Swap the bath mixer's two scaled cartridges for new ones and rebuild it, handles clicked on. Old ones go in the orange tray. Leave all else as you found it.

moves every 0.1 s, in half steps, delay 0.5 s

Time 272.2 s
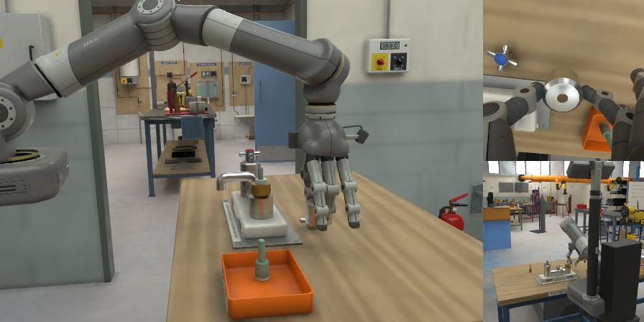C511 R539567458499600501518501402049t500462676i530600675m500534678r470594676e453468498

hold
R500502500
hold
hold
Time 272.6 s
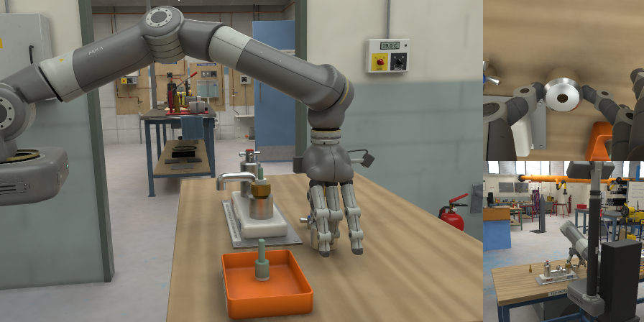C511 R540577456500600500514500401049t500462676i530600675m500534678r470594676e457475497

Rt500493500i500501499m500507500r500497501
Rt500490500i500496502m500507501r500491504
Rt500488500i500491504m500508501r500491504
Rt500493500i500491504m500508500r500490503
Rt500499500i500491504r500490503
Rt500503500i500490504r500490503
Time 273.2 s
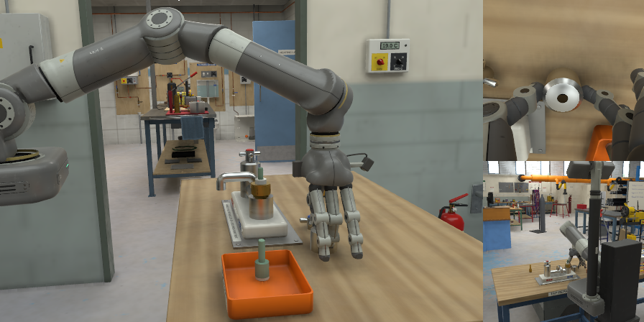C511 R540579456500600500514500401049t500462675i530600675m500534678r470594676e457475497

Ri500490503m500501500r500490503
Rt500503500i500490503r500490502
Rt500503500i500490503r500490502
Ri500490503r500490502
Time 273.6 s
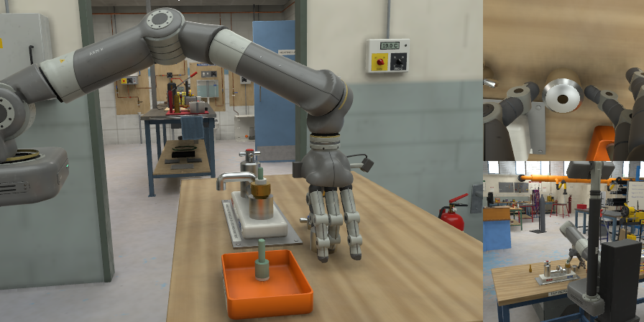C511 R540579456500600500514500401067t500452675i530593678m500542679r470585680e457476498

Ri500490502r500490501
Rt500500501i500490502r500490501
R500494500500502500500t500499501i500483502r500483501
R500464500500504500500t500499500i500484502r500484500
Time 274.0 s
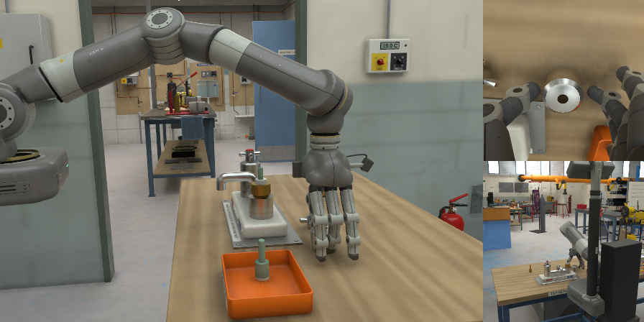C511 R540579456500600500514500401067t500455675i530581682m500545678r470573683e457476498

R498430502500510500500i500487501r500487499
R491410509500530500500i500491500r500492498
R481406515500552500500i500493499r500493498e473466530
R472410526500568502500i500494499r500493498e467470544
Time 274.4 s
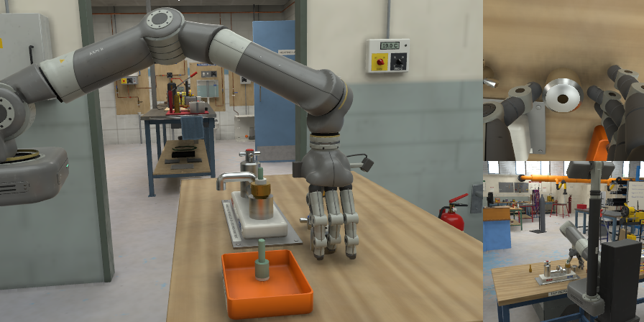C511 R540579456500600500514500401065t500456676i530570685m500545678r470561684e457476498

R463418533500580502500i500495498r500493498e464470551
R456432538500586500500i500495498r500494497e461474557
R451446541500586502500i500494498r500494497e460484561
R451458541500586502500i500493498r500494497e462494563
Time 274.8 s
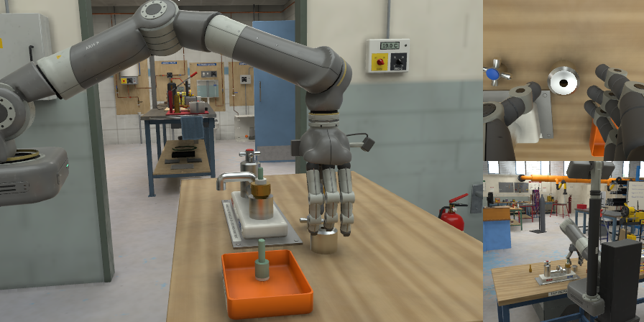C511 R539566457501600500502500400066t500456676i530553686m500545678r470545684e453469499

R451466543500588502500i500493498e462502563
R451476543502588502500i500494498r500498499e464512563
R451484541502586502500i500494497
R453492539500586502500i500495497
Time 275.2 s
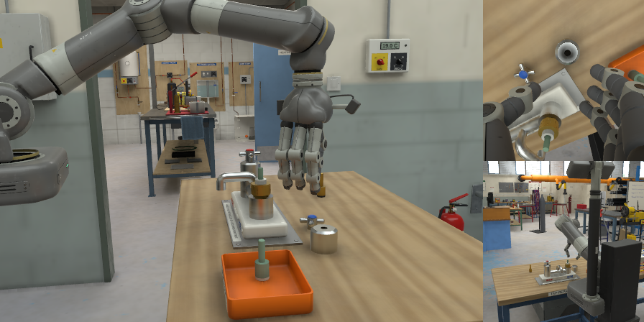C511 R531548464501600500446501416066t500455676i530545684m500545678r470536681e445462510

R456500538500588502500i500495497
R463514533500586502500
R472524522502576502500
R486518512502546502500
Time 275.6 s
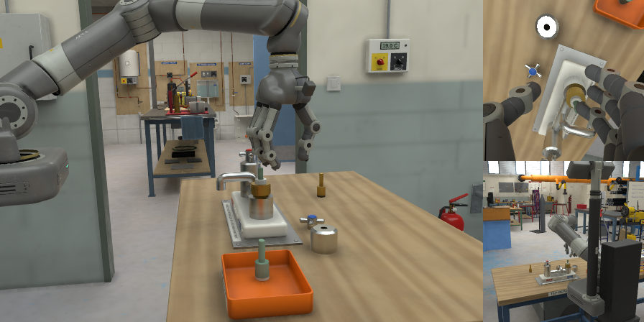C511 R520539473501600500405501468066t500455676i530537682m500545678r470531678e436462525

hold
hold
hold
R500526498
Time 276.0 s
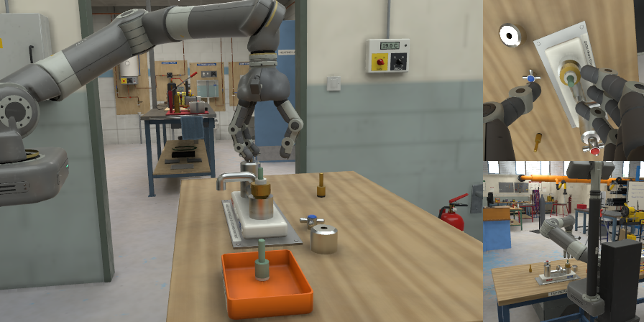C511 R511539481501600500406501534066t500455676i530531678m500545678r470531678e429470538

R500552498
R500560500
R500556500
R500546500
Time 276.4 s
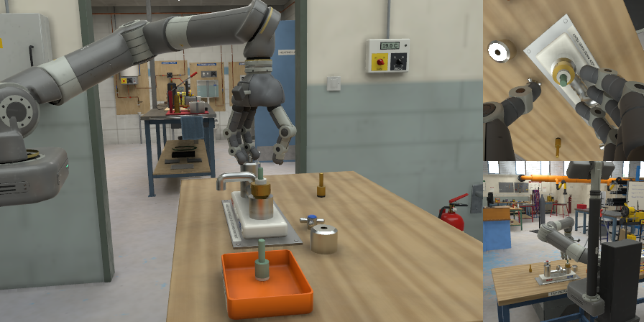C511 R509541483500600500415500553066t500455676i530531678m500545678r470531678e429474541

R498536500
R498518500
hold
hold
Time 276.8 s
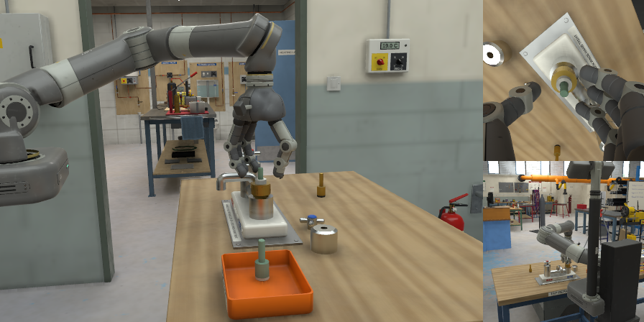C511 R509551483500600500415500552066t500455676i530531678m500545678r470531678e431479543

Rt500512500m500490500
Rt500514500m500487500
Rm500487500
Rm500487500
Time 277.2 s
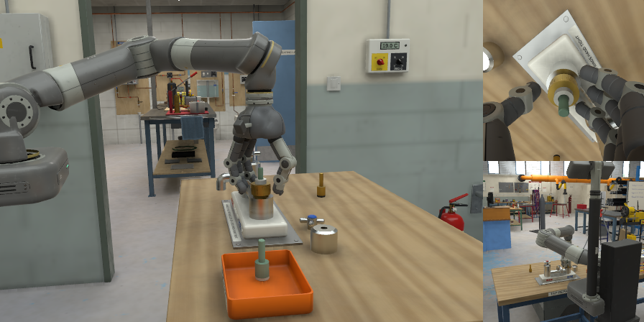C511 R509558483500600500415500552066t500455676i530531678m500545678r470531678e432484544

Rm500490500
R500500500t500504500m500491500
Rt500505500m500487498
Rt500507500m500484497
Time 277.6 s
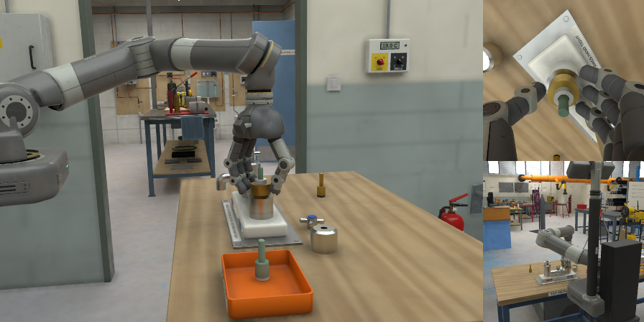C511 R509558483500600500415500552048t500465676i530531678m500536678r470531678e432484544

Rt500509499m500482495
Rt500510498m500481494
Rt500511496
Rt500512495
R502502500500492500500e502506502
R502502500500454500500e497480493
R500500500500414500500
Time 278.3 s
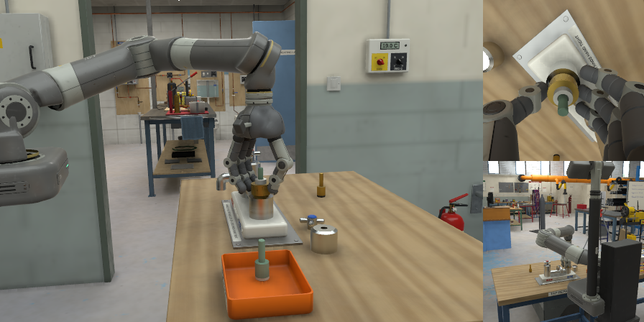C511 R509558483500600500415500552037t500468677i530531678m500529680r470531678e432484544

R500500500500396500500
R500500500500392500500
R500500500500392498500
R500500500500392498500e488444470
R500500500500394498500
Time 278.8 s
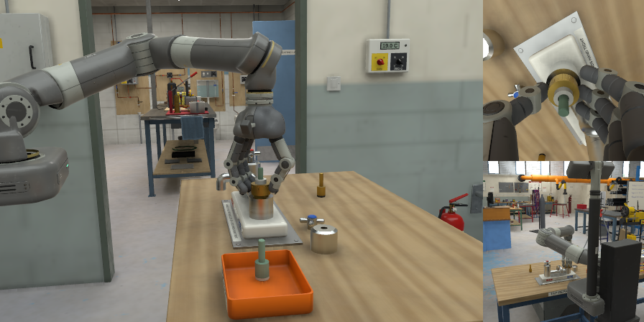C511 R509558483499600500405499530037t500469676i530531678m500529679r470531678e432482544

R500500500500394500500
R500500500500392500500
R500500500500394500500
R500500500502394500500
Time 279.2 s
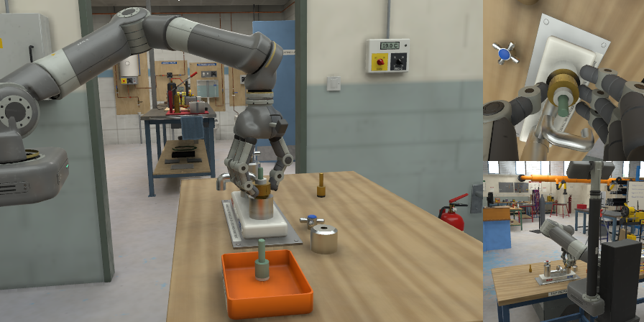C511 R509558483499600500414500449037t500468676i530531678m500529679r470531678e429467537

R500500500502392500500e495460455
R500500500500394498500
R500500500500394500500
R498500500502394500500
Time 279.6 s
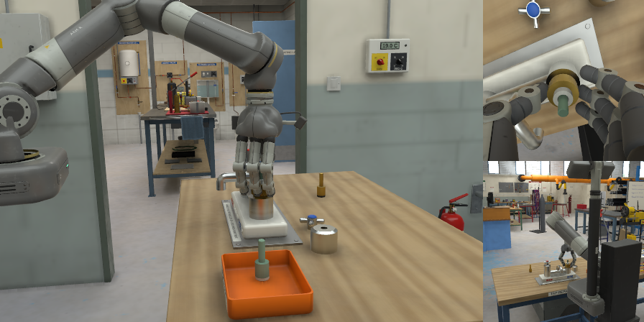C511 R509558483499600499480499402037t500468676i530531678m500528679r470531678e428456528

R500500500502394500500
R500500500500394500500e498482459
R500500500500394502500
R498500498500394502500t500502501m500495499
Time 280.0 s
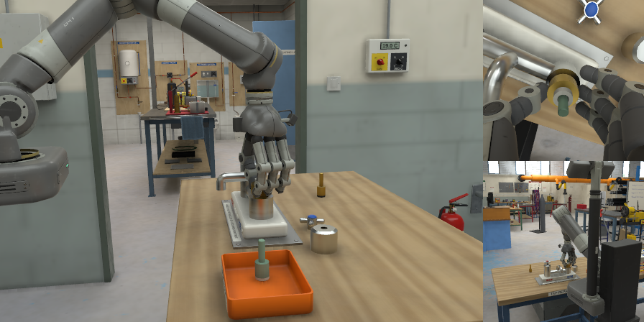C511 R509558483500600499559499419037t500468675i530531678m500529679r470531678e426446517

R498500498502392500500t500503501m500491498
R498500498500392500500t500504501m500488496
R500500498500394502500t500506500m500484495e503492470
R500500498500394502500t500508499m500482494
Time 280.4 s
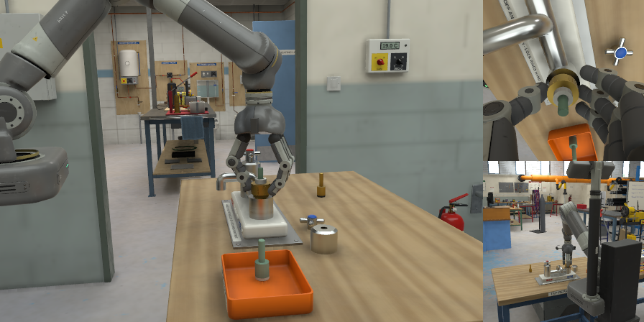C511 R509558483501600499599499489037t500468675i530531678m500529679r470531678e426440507

R500502498500394500500t500509497m500482494
R500500498500394500500
R500500498500394500500
R500500498500394500500
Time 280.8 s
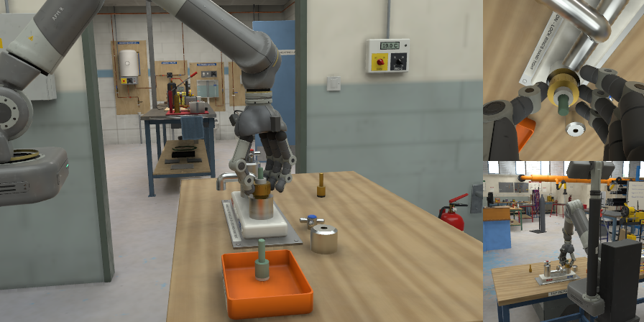C511 R509558483501600500575500567038t500467677i530531678m500529679r470531678e425437497

R500500498500394500500e502498474
R500500498500394500500
R502500498500398500500
R502500498500426502500
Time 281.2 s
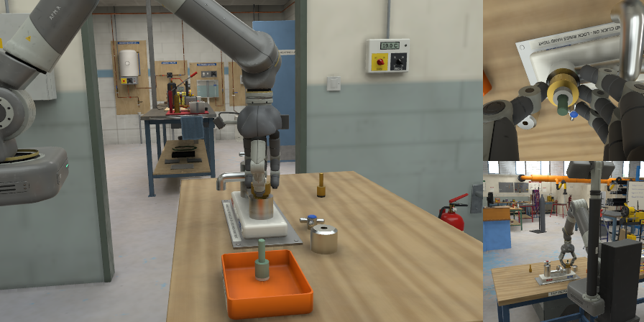C511 R509558483500600500501500600037t500468677i530531678m500528679r470531678e426435490

R502500498500456500500
R502500498500470500500
R500500498500472500500t500502499m500494499e503502480
R500502498500472500500t500503499m500491498e505502454
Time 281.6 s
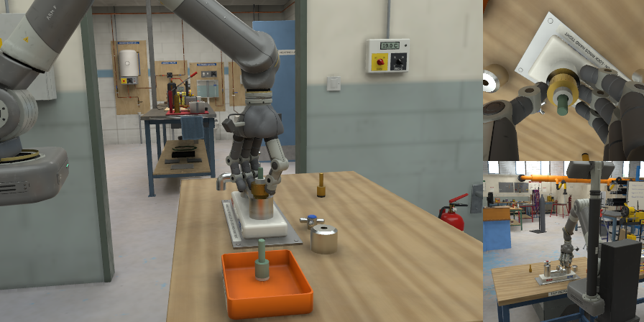C511 R508558483500600500427500569038t500468676i530531678m500528679r470531678e426434483

R500502500502472500500t500504498m500487497e506504434
R500502498502472500500t500506498m500484496e507510426
R502500498500480500500t500508498m500483496e504508448
Rt500510498m500483495
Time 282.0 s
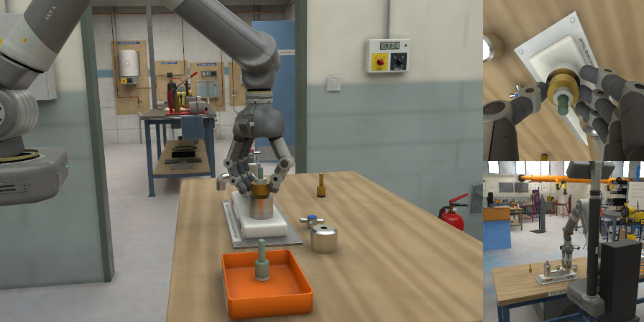C511 R509558483500600500408500538038t500468676i530531678m500529679r470531678e426434480

R502500500
hold
Rt500491500m500506500
Rt500484499m500513500
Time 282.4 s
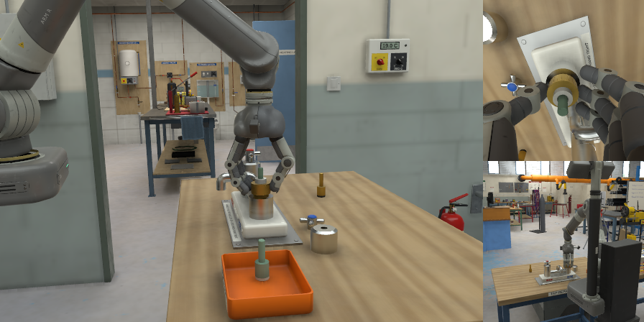C511 R508558483500600500402500518038t500467676i530531678m500529679r470531678e427435467

Rt500478499m500513500
Rt500490500m500512500
Rt500501500m500502499
Rt500507500m500498499
Rt500507500m500496499
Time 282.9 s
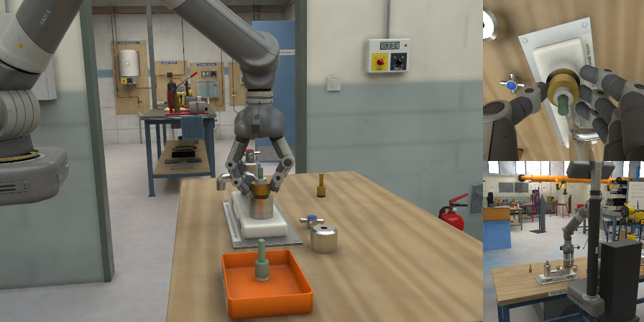C511 R509558483500600500401500516039t500467676i530531678m500529679r470531678e427436464

hold
hold
hold
Rt500501500
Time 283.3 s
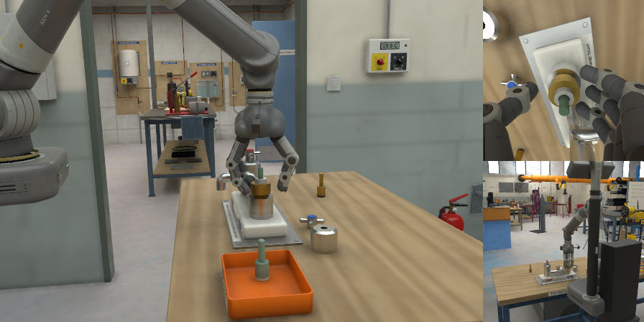C511 R509558483500600500401500516068t500452676i530531678m500543679r470531678e427436464

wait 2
R500500500500544500500
R500500500500590500500
R500500500500604500500
R500498500500604500500
R500498500500604500500
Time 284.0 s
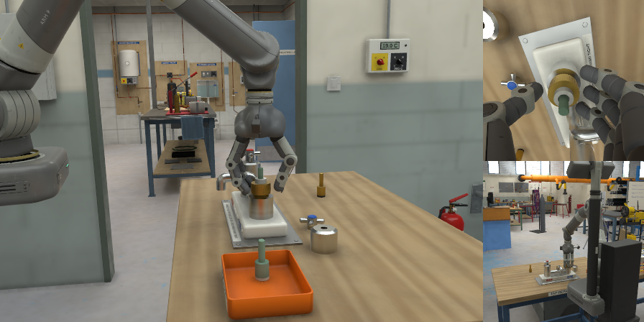C511 R509558483500600500401500516057t500459676i530531678m500539678r470531678e427436465

R500500500500604500500
R500500500500602500500
R500500500498602500500
R500500500498604500500
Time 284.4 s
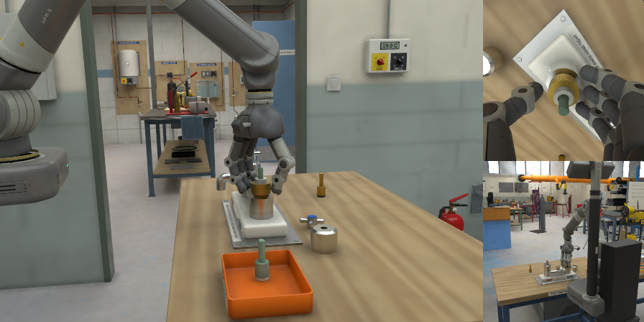C511 R509558483500600500424500565057t500459676i530531678m500539678r470531678e427435468

R500500500500604500500
R500500500500604500500
R500500500500604500500
R500500500500604500500
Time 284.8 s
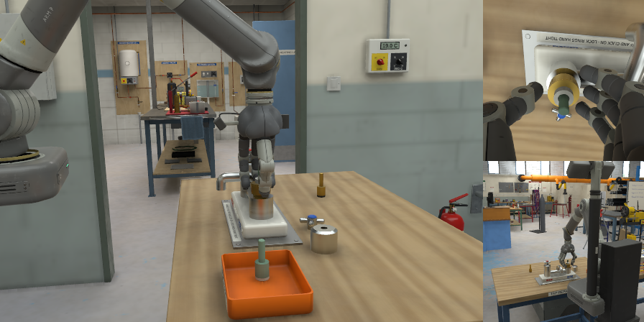C511 R509558483500600500495500600057t500459676i530531678m500539678r470531678e427435474

R498500500500602500500
R498500500500602500500
R500500500500606500500
R500500500498608500500
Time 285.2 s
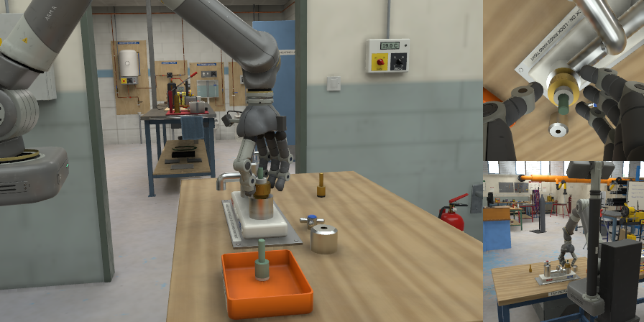C511 R509558483500600500569500573057t500459676i530531678m500539678r470531678e426435480

R500500500498608500500
R500500500500606500500
R500500500500608500500
R500500500500608500500
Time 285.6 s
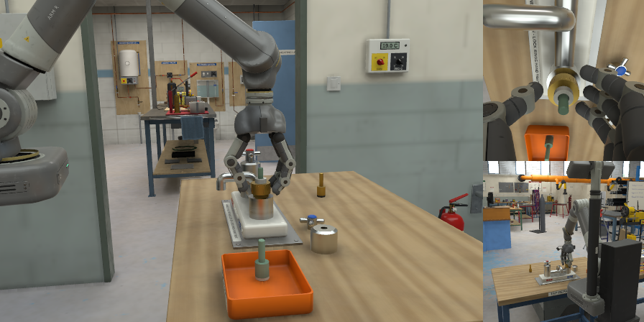C511 R509558483500600500600500501057t500459676i530531678m500539678r470531678e426435486

R500500500500608498500
R500500500498608500500
R500500500498610500500
R500500500500612500500
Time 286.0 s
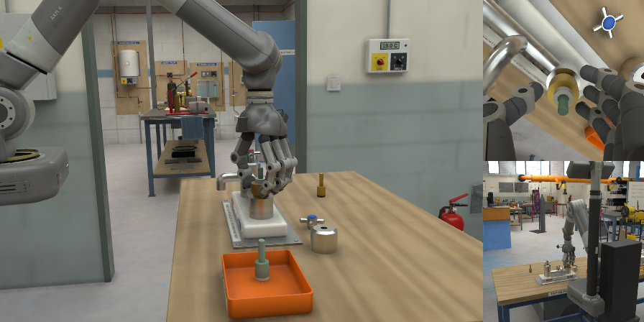C511 R509558483500600500567500426057t500459676i530531678m500539678r470531678e426436493

R498500500500612500500e500522551
R500500500500612500500
R500502502500614500500
R500500500498614500500
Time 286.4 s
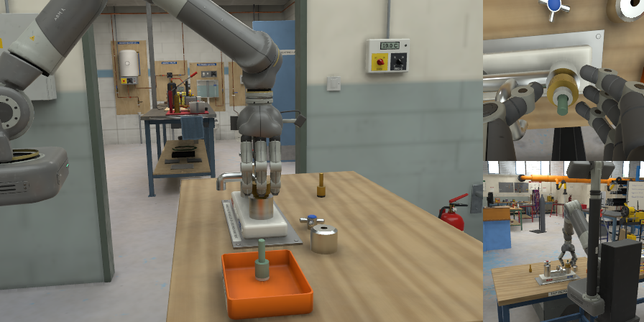C511 R509558482500600500489500401057t500459676i530531678m500539678r470531678e426438501

R500500498498612500500
R500500500500614500500
R500502500500600500500
R500500500500554500500
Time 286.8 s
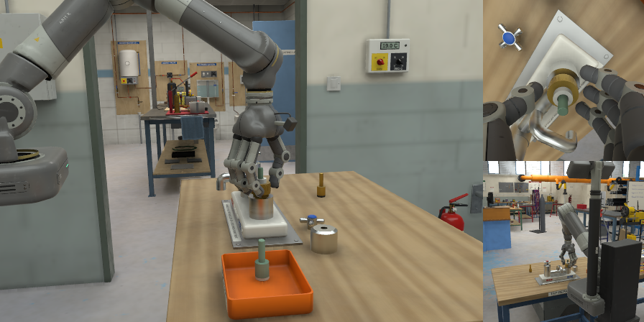C511 R509558483500600500416500445057t500459676i530531678m500539678r470531678e426443511

R500500500
hold
hold
Rt500511500m500488500
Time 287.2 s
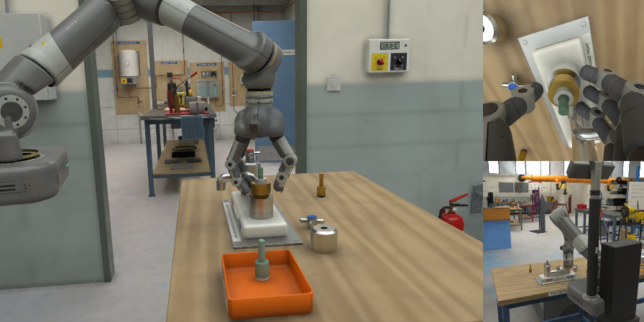C511 R509558483500600500405500531057t500459676i530531678m500539678r470531678e427451523

hold
R500500498500500500500t500509500m500488500
Rm500491500
R500500500t500505500m500487499
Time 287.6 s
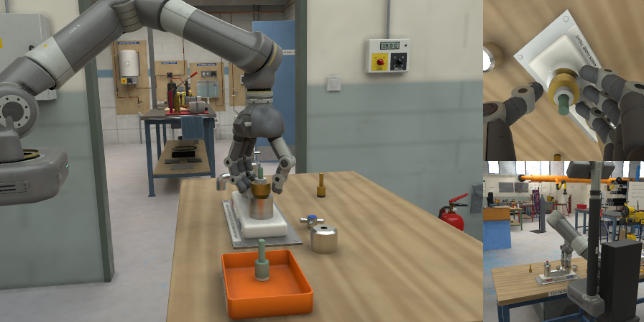C511 R509558483500600500415500553057t500459676i530531678m500539678r470531678e427454526

Rt500506499m500486498
Rt500509499m500484497
Rt500511498m500482495
Rt500513497m500481494
Rt500514496
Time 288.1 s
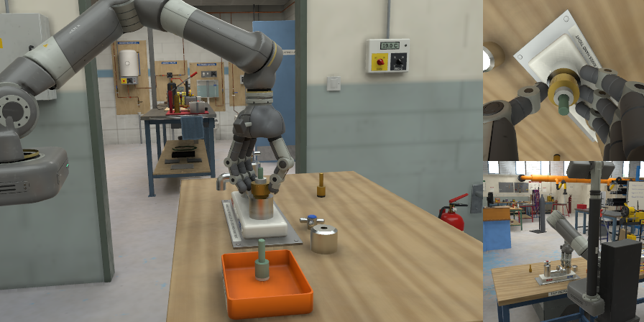C511 R509558483500600500415500552040t500467676i530531678m500530679r470531678e427454526

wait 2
R500502498500454500500
R500502498500408500500
R500500498500392500500t500501499m500493498
R500500500500392500500t500502499m500489497
R500502500500392500500t500504498m500485495
R500500498500392498500t500506498m500482494
R502500500500394498500t500509498m500482495
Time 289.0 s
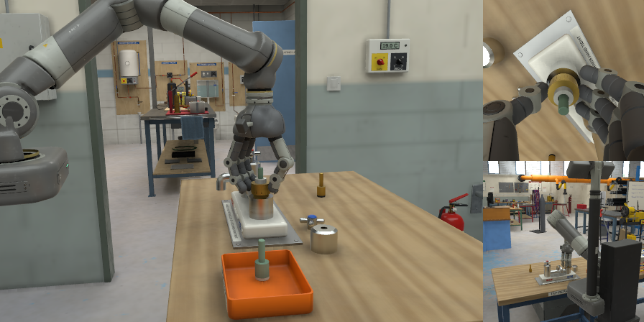C511 R509558483500600500408500540038t500468676i530531678m500530679r470531678e427452524

R502500500500394500500t500511497m500482494
R502500500500392500500
R502500500500392500500
R500500500500394500500
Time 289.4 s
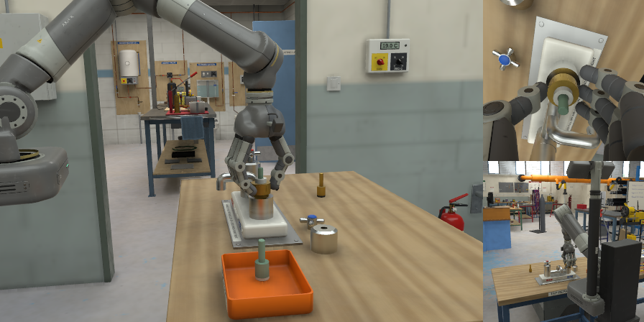C511 R508558483499600500409499459039t500467676i530531678m500529679r470531678e426444514

R500500502500394500500
R500500500500394502500
R500500500500394502500
R500500500502394500500
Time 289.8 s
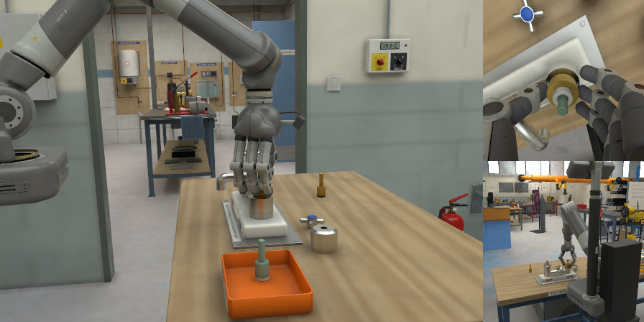C511 R509558482500600499470500405038t500467676i530531678m500529678r470531678e426439504

R498500500502394500500t500503500m500495499
R498500500500394500500t500505500m500491499
R500500500500392500500t500507500m500487498
R500500500500392502500t500510500m500485497
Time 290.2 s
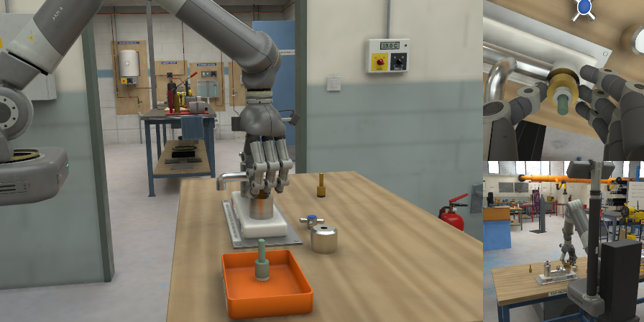C511 R509558482500600499550499413038t500467676i530531678m500529678r470531678e426437495

R500500500500394502500t500512499m500483496
R498502500500394500500t500514497m500481494
R498502498500392500500
R500502498500394500500
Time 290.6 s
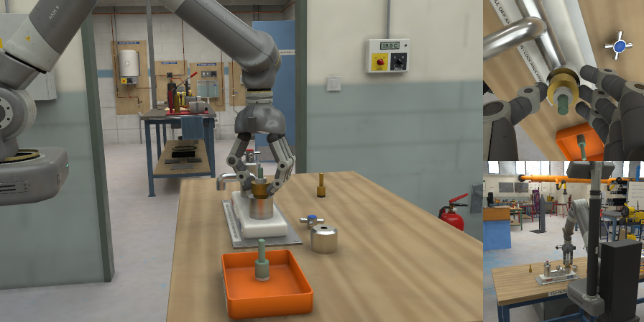C511 R509558483500600500598500479040t500467676i530531678m500530679r470531678e426435488

R500502500502394500500t500501498m500493498
R500502500500394502500t500502497m500488496
R500502500500394502500t500503496m500485495
R500500498500394500500t500506495m500482494
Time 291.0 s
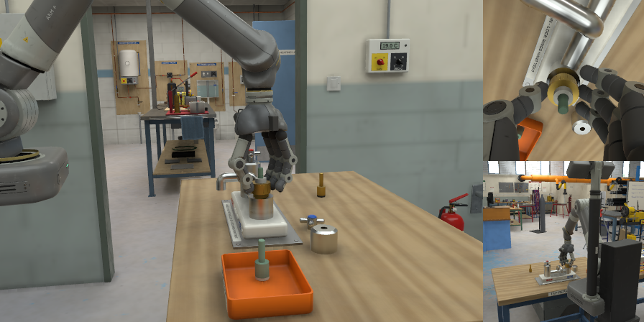C511 R509557483500600500581500558038t500468677i530531678m500530680r470531678e426434481

R501500496500396500500t500509496m500482494
R501498496500398500500t500512497
R503498496500400500500
R503498496500398498500
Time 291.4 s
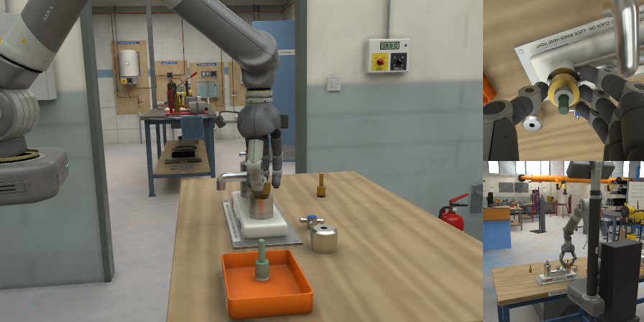C511 R509558483500600500512500599040t500467676i530531678m500530679r470531678e426434475

R502498498500400498500
R502498498500430500500
R502498498500472500500
hold
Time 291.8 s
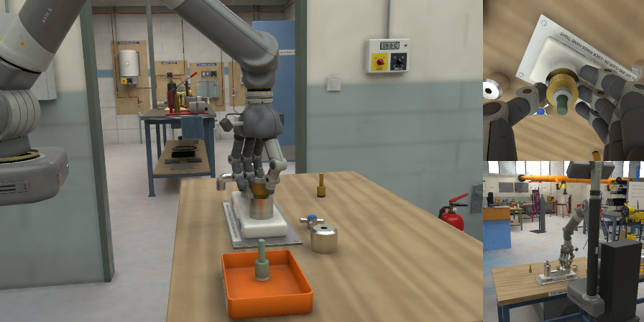C511 R508558483499600500436499577039t500466674i530531678m500528678r470531678e427435469

hold
Rt500491500m500511500
Rt500486500m500513500
Rt500481499m500513500
